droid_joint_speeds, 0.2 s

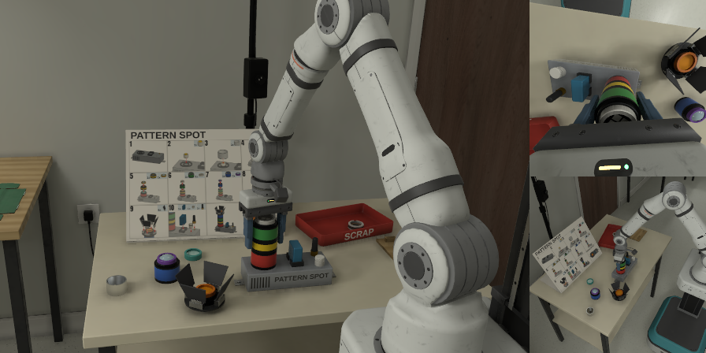R joints 73 34 112 0 34 5, 208 -471 106, 0 0 -100, 98 21 0, 66. Torso joints 531. Base. Camera 478 619 666, -22 -91 -34, -97 22 4

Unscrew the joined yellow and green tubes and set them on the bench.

[0.02, 0.01, -0.02, 0.06, 0.03, 2.06, 0.40, 0.000, 0.000, 0.000, 0.00]
